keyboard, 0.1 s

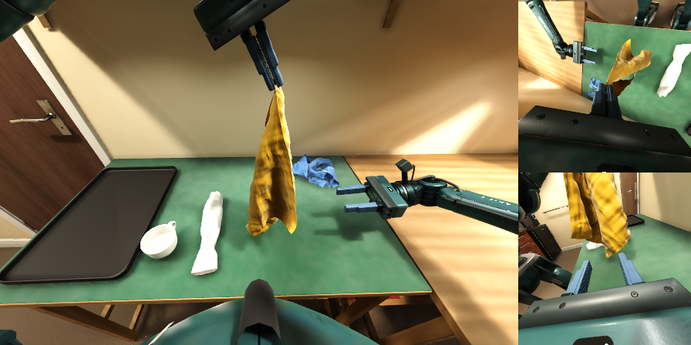R 230 361 319, -99 14 0, 0 1 100, 50. L 23 68 311, 46 89 1, -89 45 5, 2. Base. Head 0 40. Camera 1310, 0 64 77, 100 0 0

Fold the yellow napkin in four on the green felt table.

L> a1 k2 q3 x1
